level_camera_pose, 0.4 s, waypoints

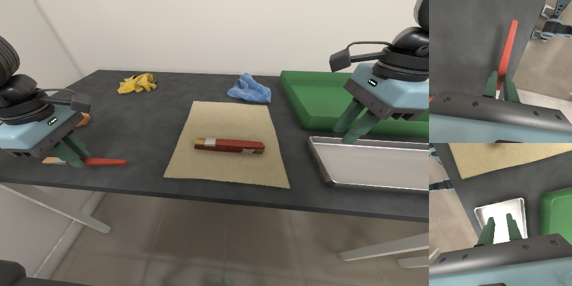R 283 205 231, 0 100 0, 10 0 100, 26. L -309 260 204, 0 100 0, -4 0 -100, 15. Base. Head 6 46. Camera 312, 0 72 70, 100 0 0
R571551308500600500510500600026 L423565301500600500496500400015 B500500500 E500500

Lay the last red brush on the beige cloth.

L461562313501600500493500400013
